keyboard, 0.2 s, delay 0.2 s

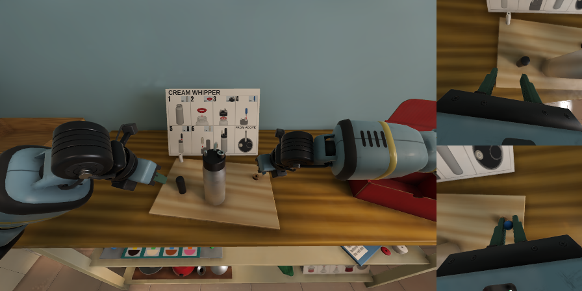R 172 402 373, -8 86 50, 99 0 15, 16. L -185 330 273, 13 88 46, 97 0 -26, 49. Base. Head 0 38. Camera 466, 0 62 79, 100 0 0

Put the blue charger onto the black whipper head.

R> a24 r37 s19 q3 x3
